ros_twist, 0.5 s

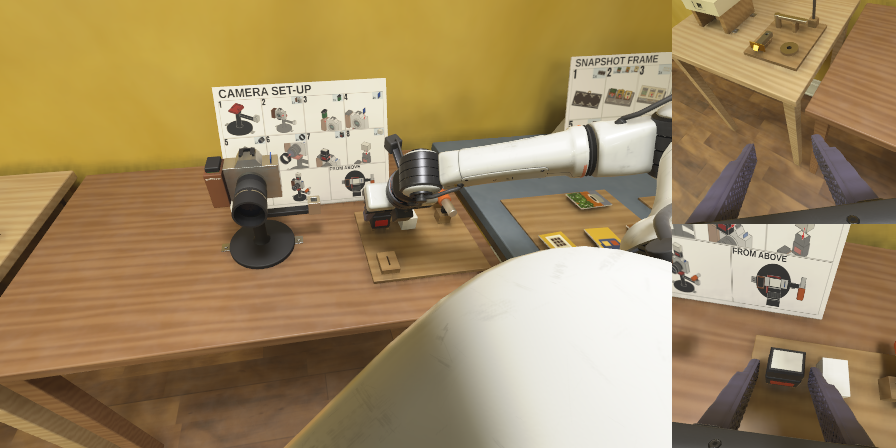R 451 -517 61, 47 -34 -82, -58 -81 0, 60. L 551 330 193, 67 0 -74, 0 -100 0, 69. Base. Head -44 44. Camera 129 -57 556, 52 -50 -69, -70 -72 0

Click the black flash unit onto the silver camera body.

right_twist: {linear: {x: 0.027, y: -0.021, z: -0.047}, angular: {x: 0.00, y: 0.01, z: 0.00}}
right_gripper: {position: 0.020}
left_twist: {linear: {x: 0.000, y: 0.000, z: 0.000}, angular: {x: 0.00, y: 0.00, z: 0.00}}
left_gripper: {position: 0.069}
cmd_vel: {linear: {x: 0.000, y: 0.000}, angular: {z: 0.000}}
head: {pan: 0.00, tilt: 0.00}
